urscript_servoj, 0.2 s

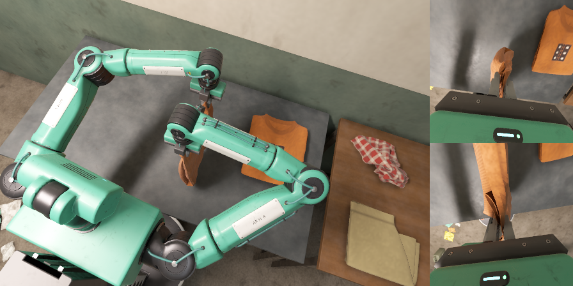R joints 113 39 -77 128 121 -99 89, 362 -123 341, 0 0 -100, 10 -100 0, 10. L joints 106 1 -82 74 -77 102 -100, 570 -106 338, 0 0 -100, 9 -100 0, 8. Torso joints 591. Base. Camera 51 -293 1175, 42 10 -90, 40 -91 8
servoj([1.9739, 0.6766, -1.3444, 2.2387, 2.1185, -1.7303, 1.5467]) # right
rq_move(233) # right
servoj([1.8556, 0.0223, -1.4294, 1.2892, -1.3366, 1.7875, -1.7418]) # left
rq_move(236) # left
set_torso([0.591])
set_base([0.000, 0.000, 0.0000])

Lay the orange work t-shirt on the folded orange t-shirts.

servoj([1.9749, 0.6725, -1.3443, 2.2373, 2.1199, -1.7295, 1.5486]) # right
rq_move(242) # right
servoj([1.8558, 0.0260, -1.4285, 1.2922, -1.3359, 1.7879, -1.7410]) # left
rq_move(244) # left
set_base([0.006, -0.054, -0.0010])
